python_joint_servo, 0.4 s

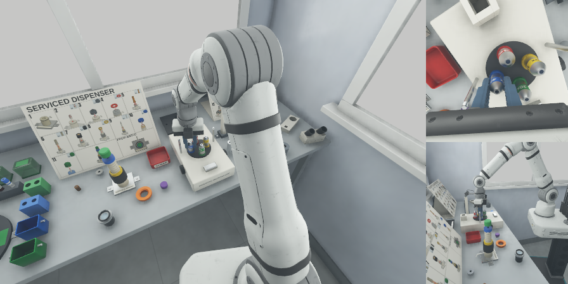R joints -19 28 105 0 48 22, 549 170 951, -1 0 -100, -4 -100 0, 23. Torso joints 493. Base. Camera 4 141 1525, 69 -8 -72, -11 -99 0
arm.servo_j([-0.335, 0.491, 1.828, -0.003, 0.830, 0.380])
arm.gripper.move(0.023)
torso.move(0.493)
base.move(0.000, 0.000, 0.000)

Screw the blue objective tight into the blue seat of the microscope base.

arm.servo_j([-0.332, 0.493, 1.828, 0.006, 0.827, 1.294])
arm.gripper.move(0.015)
